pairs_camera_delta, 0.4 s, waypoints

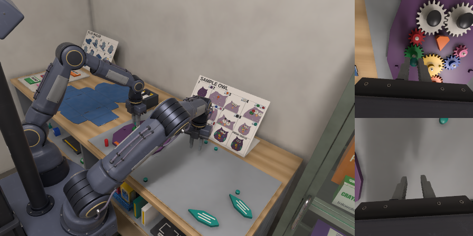R 84 131 1108, -6 83 56, 93 25 -28, 29. L -217 23 1263, -8 83 55, 74 41 -53, 17. Base. Camera 799, 7 -83 -55

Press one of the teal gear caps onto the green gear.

R: position x=+70 y=+47 z=-63 rotation rx=-0.3 ry=-0.1 rz=+0.2 | L: position x=+4 y=+4 z=+5 rotation rx=+0.2 ry=+0.2 rz=-0.3 grip=-17 | base forward=+0 left=+0 turn_left=+0.0
